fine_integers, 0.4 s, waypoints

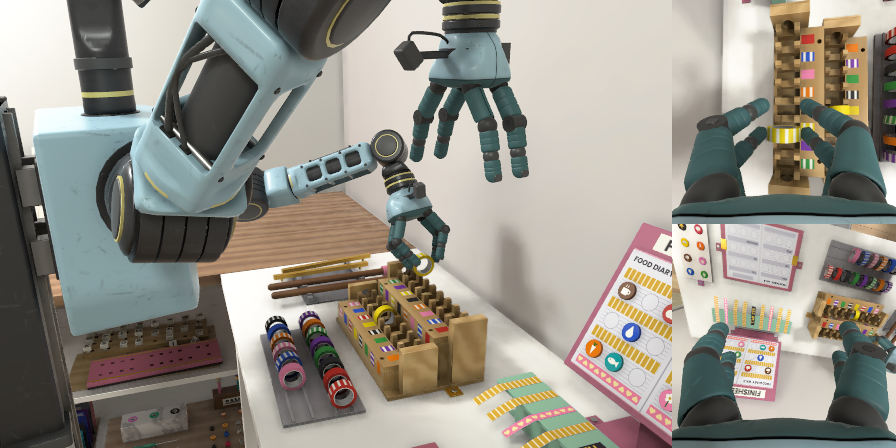R 392 -268 416, 0 0 -100, 0 100 0, 112, tips 19 -66 131, 19 66 131, -19 66 131, -19 -66 131. L 564 28 162, 2 -51 -86, -97 20 -14, 30, tips 19 24 130, 19 -23 130, -19 -27 131, -19 27 131. Base. Camera -15 -735 532, 44 85 -30, 88 -47 -3
39244,-26764,41608,-19,-31407,-45,11170,1858,-6584,13116,1857,6569,13121,-1857,6569,13121,-1857,-6569,13122,56382,2799,16232,17043,-21677,6164,3032,1856,2380,13016,1857,-2272,13027,-1857,-2714,13102,-1857,2693,13085,0,0,0

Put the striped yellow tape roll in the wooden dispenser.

39258,-26772,41598,-19,-31420,-29,11170,1858,-6583,13116,1857,6567,13123,-1857,6567,13123,-1857,-6567,13123,56526,2759,12201,17047,-21678,6168,2986,1856,2383,13013,1857,-2240,13019,-1857,-2177,13030,-1857,2232,13011,2,-2,0
